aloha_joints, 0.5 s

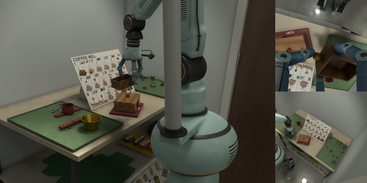R joints 12 -8 139 3 42 -90, 266 -56 225, 0 1 -100, 25 97 1, 50, tips 0 -23 144, 34 17 146, -34 16 146. Torso joints 287. Base. Camera -417 937 563, 52 -80 -32, -83 -56 6
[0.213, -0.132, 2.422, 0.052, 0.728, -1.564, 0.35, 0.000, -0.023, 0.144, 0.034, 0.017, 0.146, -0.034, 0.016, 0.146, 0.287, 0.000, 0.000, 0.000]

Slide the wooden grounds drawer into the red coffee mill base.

[0.634, -0.066, 2.406, 0.103, 0.710, -1.650, 0.25, 0.000, -0.020, 0.143, 0.023, 0.014, 0.143, -0.023, 0.014, 0.144, 0.287, 0.000, 0.000, 0.000]
